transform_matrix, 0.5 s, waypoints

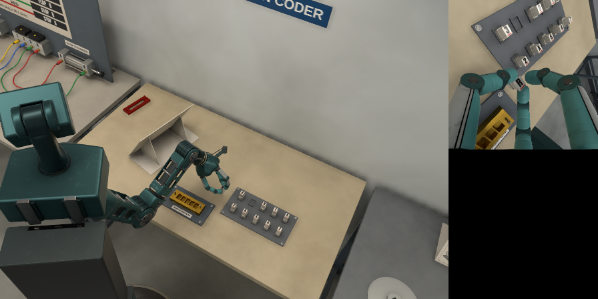R 326 -437 110, -37 -54 -76, -93 20 32, 15, tips 0 -18 152, 10 6 149, -15 9 152. Base. Camera -526 -262 1343, 64 -12 -76, -11 -99 7
matrix: 0.024 -0.927 -0.374 0.326 -0.821 0.195 -0.536 -0.437 0.570 0.320 -0.756 0.110; gripper: 0.015; thumb: 0.000 -0.018 0.152; index: 0.010 0.006 0.149; middle: -0.015 0.009 0.152
base: 0.000 0.000 0.000

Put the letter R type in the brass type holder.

matrix: 0.008 -0.922 -0.386 0.345 -0.825 0.212 -0.524 -0.289 0.565 0.323 -0.759 0.102; gripper: 0.000; thumb: 0.000 -0.014 0.150; index: 0.011 0.006 0.149; middle: -0.010 0.006 0.149
